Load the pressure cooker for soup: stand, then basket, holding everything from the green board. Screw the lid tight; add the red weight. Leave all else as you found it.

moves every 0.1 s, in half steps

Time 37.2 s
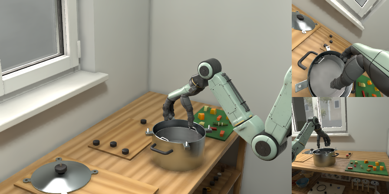C522 R539678622504600497422505563090t519497649i526613650m505599647r484606645e614673565

Rt500491499i494508499m502454453r502444452
Rt500493499m502473454r503462440
Ri498505499
Ri499504499m501498489r501498482
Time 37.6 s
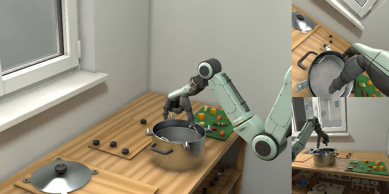C522 R539678622504600497422505563082t519487647i520622649m507553593r487548584e614673565

Rm501500496
Ri500501500
Rm500500499
R501498503t500503501i500494501
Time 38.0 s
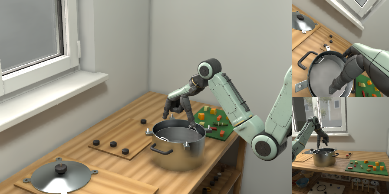C522 R539678623504600497422505563083t519487647i520624649m508553590r487548580e614673565

R506486514500504500500t500507501i500491501
R513474531500506500500t501510501i500490500
R527484565500510500500t500511501i500492500
R541502597502516501500i500492500
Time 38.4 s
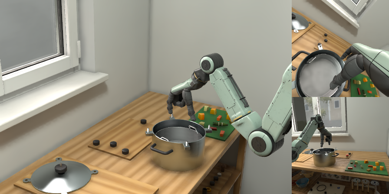C522 R543675633504600497426505567064t520499651i520611650m508553590r487548580e612672570

R549512612502522501500t500506499i500491500
R553516617502526501500t500504498i500490499
R552520618502528501500t500507499i500490499
R550520617504530502500t500509500i500495500
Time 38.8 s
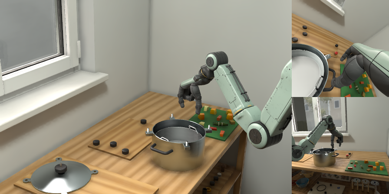C522 R555679659502600496441504581050t520506649i520598649m508553590r487548580e613670579

R552520618504532500500t500510500i500495500
R552522618504532500500t500510500i500496500
R550520617504532500500t500508500i500490500m500500499r500500498
R550520617504530500500t500499500i500499500m499500500r500500499
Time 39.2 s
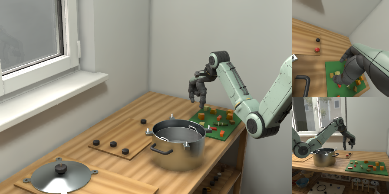C522 R566684685501600497462503592035t520517649i520591650m508553589r487548579e613666590

R552520618506528501500t500501500m499500500
R550520617506526501500t500501500m500500501r500500501
R547518611504524500500
R543516600504520500500
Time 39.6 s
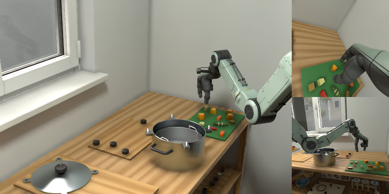C522 R577688710500600498480502598037t519518649i520594650m508552590r487548580e614658604

R532512574504512500500
R521508547503506499500
R509504522
hold
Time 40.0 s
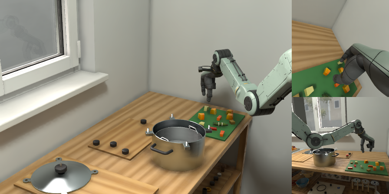C522 R581689720500600499484501599037t519518649i520594650m508553590r487548580e615653611

R498500499
hold
hold
R500508500e499510497
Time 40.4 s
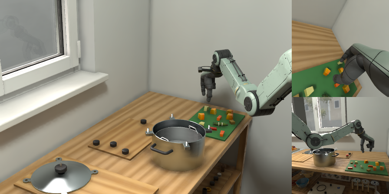C522 R581690719500600500484500599037t519518649i520594650m508553590r487548580e614653611

R500524500e501524498
R500540500e501538498
R500548500e499544497
R500550500e499544497
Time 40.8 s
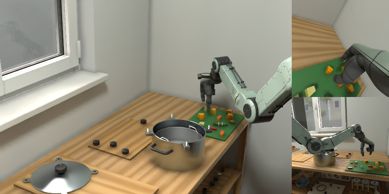C522 R581699719500600500484500599037t519518649i520594650m508553590r487548580e615661611

R500544500e501542498
R500530500e500540500
R500512500e499524502
hold
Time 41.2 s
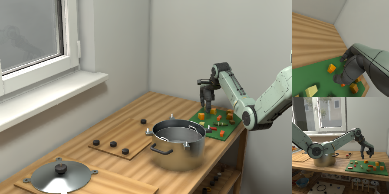C522 R581704719500600500484500599037t519518649i520594650m508553590r487548580e615669611

hold
hold
hold
R487526504500494500500t500502500i500499500
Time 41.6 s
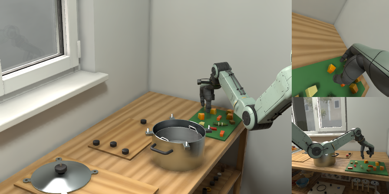C522 R581705720500600500483500599037t519518649i520594650m508553590r487548580e614668611

R476548508500490500500t500505500i500496500
R481554506500488500500t500505500
R492546503502490501500t500504500i500496500
R498530499t500504500i500496500
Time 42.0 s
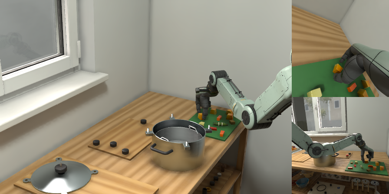C522 R577716721500600500476500597029t519523649i520590650m508552590r487548580e614668611

R501514498i500496500
R500504500t500504500i500496500
Rt500504500i500496500
Rt500504500
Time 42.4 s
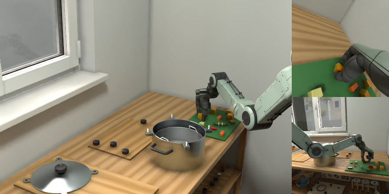C522 R577717721500600500476500597023t520527649i520586650m508552590r487548580e614668611

R500500500500498500500t500504500i500496500
Rt500504500
R500500500500500500500t500504500i500496500
Rt500505500i500496500
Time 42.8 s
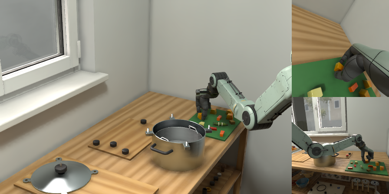C522 R577717721500600500475500597017t520532649i520582650m508552590r487548580e614668611

Rt500505500i500496500
Rt500505500i500496500
Rt500503499i500498499m500500499r500500499
R500500500t500506498i500494499m500500497r500501497
Rt500509497i501491498m500499496r500500496
